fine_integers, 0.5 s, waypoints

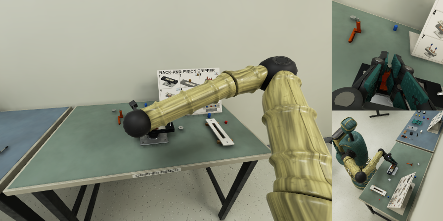R 666 -35 113, 84 -8 -54, -9 -100 1, 11. Head -14 32. Camera 137 -22 487, 82 -21 -53, -24 -97 0
66601,-3514,11321,27136,-1210,14744,1080,-2470,5559

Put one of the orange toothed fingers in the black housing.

66599,-3481,10321,27292,-1078,14748,3,-2465,5560
